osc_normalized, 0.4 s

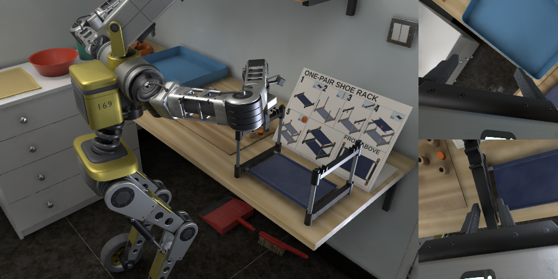R 392 -278 172, 18 3 -98, 17 -99 0, 34. L 344 592 262, 18 23 -96, 55 -83 -10, 110. Base. Camera -346 -1169 859, 43 72 -55, 85 -52 -1

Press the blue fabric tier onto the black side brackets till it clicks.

[0.001, 0.055, 0.197, -0.019, -0.006, 0.069, 0.39, 0.000, 0.000, 0.000, 0.000, 0.000, 0.000, -1.00, 0.000, 0.000, 0.000]
